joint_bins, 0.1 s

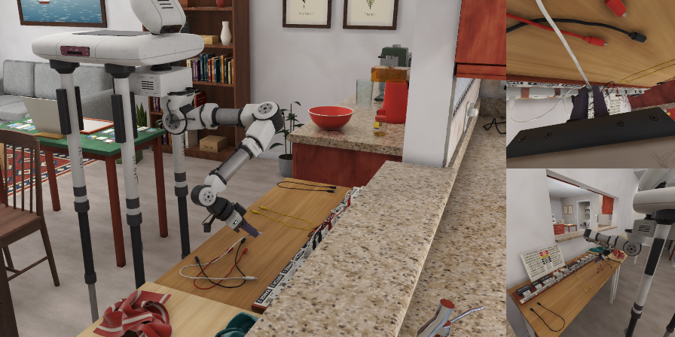R joints -7 98 121 119 -65 -103 20, 630 -168 807, 52 52 -68, -70 71 1, 10. Torso joints 637. Base. Camera 1321 -1523 1564, -43 84 -33, 89 45 -1

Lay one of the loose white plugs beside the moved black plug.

124 125 132 128 121 127 113 0 126 128 128 128
